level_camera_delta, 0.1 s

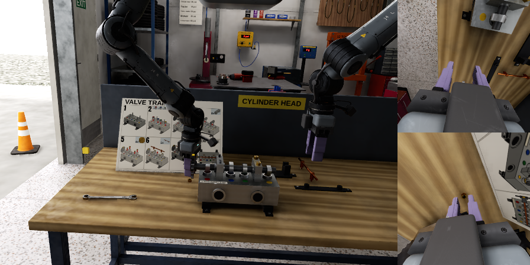R -14 454 1025, 0 100 0, 31 0 95, 22. L 350 294 827, 0 100 0, 5 0 100, 46. Base. Camera 495, 1 28 96, 100 -4 0

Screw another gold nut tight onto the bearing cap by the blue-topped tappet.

R501504500500501500500 L500500500 B500500500
